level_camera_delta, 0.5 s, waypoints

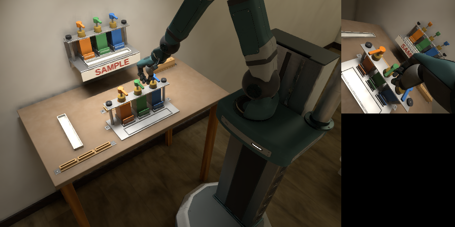R -95 674 946, 0 100 0, -81 0 59, 4, tips 16 38 124, 21 56 126, 4 56 126. Base. Camera 1720, 1 67 74, 100 -2 0

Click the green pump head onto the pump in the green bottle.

R458498515500497500501t500500500i500501499m500500500 B500500500
